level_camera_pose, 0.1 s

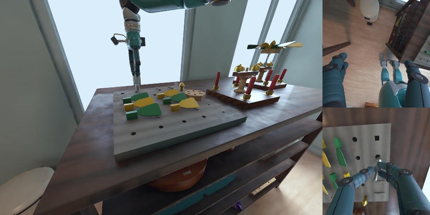R -110 59 498, 0 100 -1, -38 1 93, 8, tips 0 -13 146, 12 11 146, -12 12 147. L -413 -129 74, 0 100 0, 82 0 57, 126, tips 0 75 145, 12 -74 147, -12 -74 147. Base. Head -35 25. Camera 170, 0 42 91, 100 0 0
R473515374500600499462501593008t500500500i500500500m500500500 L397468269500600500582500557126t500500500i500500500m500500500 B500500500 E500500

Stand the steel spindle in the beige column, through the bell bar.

R482508374500600499462501593000t500509497i500495498m500492498 E501500
